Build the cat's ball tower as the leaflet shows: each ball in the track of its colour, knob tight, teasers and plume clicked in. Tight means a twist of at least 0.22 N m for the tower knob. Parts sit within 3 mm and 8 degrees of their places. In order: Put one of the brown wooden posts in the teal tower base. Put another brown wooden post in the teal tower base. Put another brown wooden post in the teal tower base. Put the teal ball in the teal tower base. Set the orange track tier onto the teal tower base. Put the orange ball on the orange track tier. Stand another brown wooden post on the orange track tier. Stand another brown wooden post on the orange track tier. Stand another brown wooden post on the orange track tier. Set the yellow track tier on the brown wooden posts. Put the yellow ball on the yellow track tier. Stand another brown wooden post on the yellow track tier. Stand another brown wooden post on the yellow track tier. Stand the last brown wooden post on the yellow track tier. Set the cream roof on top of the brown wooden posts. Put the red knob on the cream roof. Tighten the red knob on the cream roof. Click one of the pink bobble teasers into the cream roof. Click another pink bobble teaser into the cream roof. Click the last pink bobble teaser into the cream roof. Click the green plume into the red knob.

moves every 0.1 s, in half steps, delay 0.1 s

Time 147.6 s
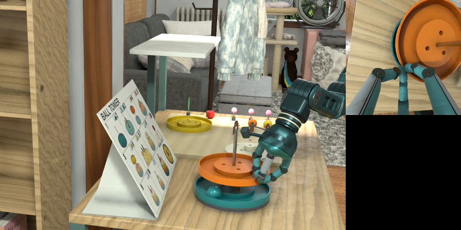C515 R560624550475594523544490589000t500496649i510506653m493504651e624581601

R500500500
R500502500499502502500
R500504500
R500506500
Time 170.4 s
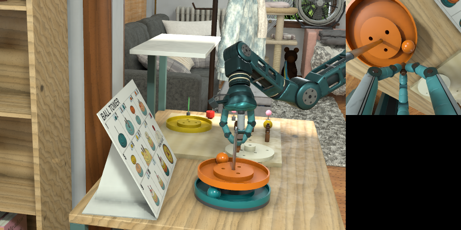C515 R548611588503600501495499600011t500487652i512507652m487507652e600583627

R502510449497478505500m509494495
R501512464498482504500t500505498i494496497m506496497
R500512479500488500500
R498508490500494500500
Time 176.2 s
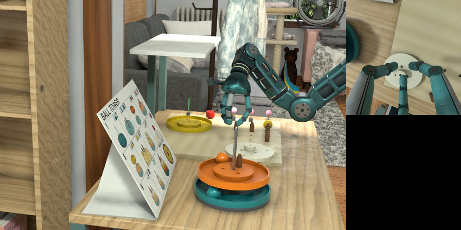C515 R552615655490597479544523587028t500478652i519511652m481511652e613606668

R521512613494532506500
R522512612494532506500
R523512610494532506500
R526514609494534506500
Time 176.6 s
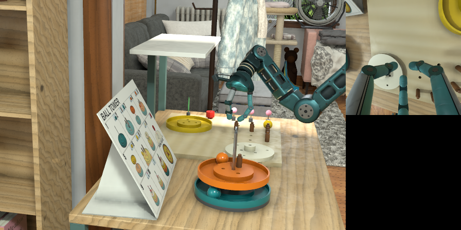C515 R556618678481596478561529573029t500477652i520511652m480512652e622610679

R526516609494534506500
R526520604495534509500
R525522597495532509500
R523526580494528506500
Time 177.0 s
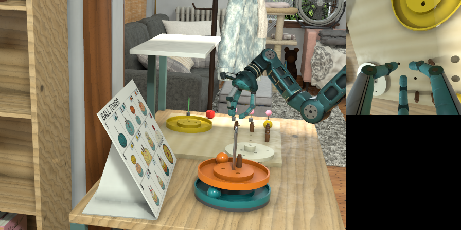C515 R561621701470593480575536555030t500477652i520512652m480512652e631612687

R518526564495524504500
R515524544498518504500
R510520528499512502500
R504510514
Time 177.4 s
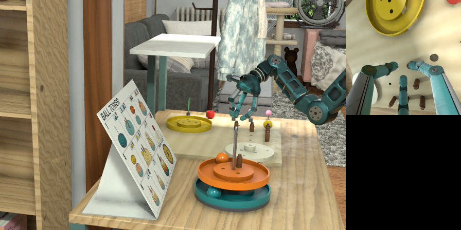C515 R564626713464592482581540542030t500477652i520512652m480512652e638614690

R502504505500504500500
hold
hold
R499510497
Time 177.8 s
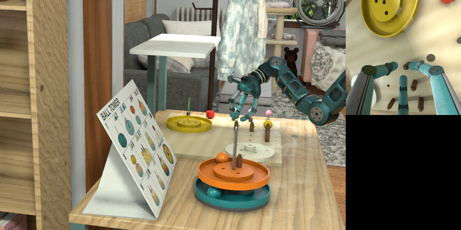C515 R564627714464591482582540540030t500477652i520512652m480512652e639615690

R499520497502498501500
R499524497
R500520500t500502500i498499500m502499500
R500516500t500504500i496498500m503498500
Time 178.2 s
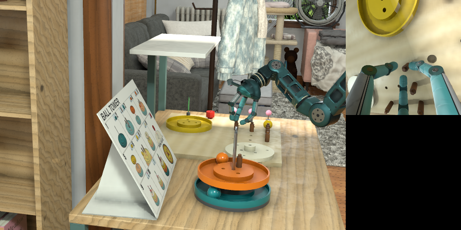C515 R564631714463591483582540541030t500477652i520512652m480512652e640616688

R500512500t500504500
Rt500504500i496498500m503498500
R500502500t500504500i496498500m503498500
Rt500504500i496498500m503498500
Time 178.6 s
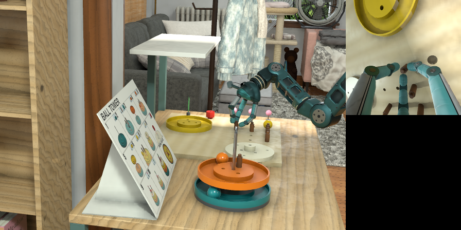C515 R564633714463591483582541541021t500482652i516509652m483510652e640617688

Rt500504500i496498500m504498500
R500500500t500504500i496498500m504498500
Rt500504500i496498500m504498500
R500496500t500501499i498499499m502499499
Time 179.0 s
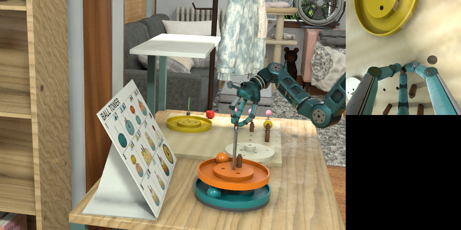C515 R564633714463591483582541541013t500486653i512507653m486508653e640616688

R500492500t500504497i494496496m506497496
R500482500t500507496i490494494m510494494
R500476500t500508496i489494494m510494494
R500482500
